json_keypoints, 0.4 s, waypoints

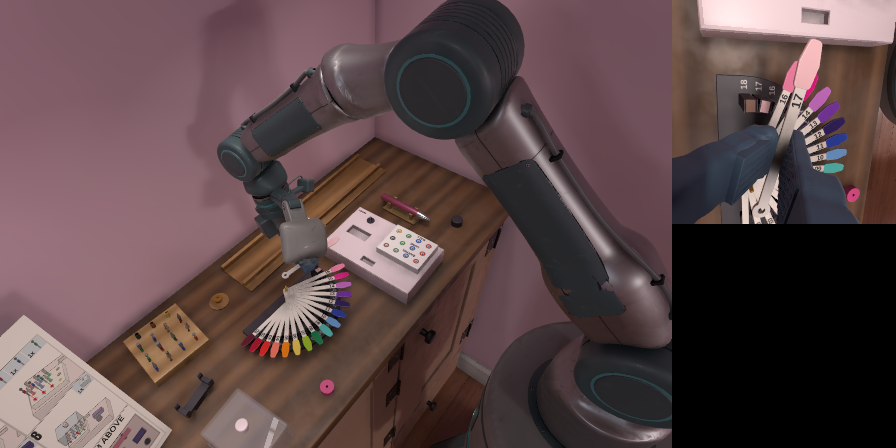R 533 83 106, -33 -6 -94, -92 23 31, 7. Camera 112 413 768, 49 -48 -73, -74 -67 -6
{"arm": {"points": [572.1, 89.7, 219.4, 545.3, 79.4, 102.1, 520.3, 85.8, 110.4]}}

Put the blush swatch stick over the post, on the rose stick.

{"arm": {"points": [571.6, 93.8, 200.7, 544.0, 84.2, 83.5, 518.9, 90.3, 92.1]}}
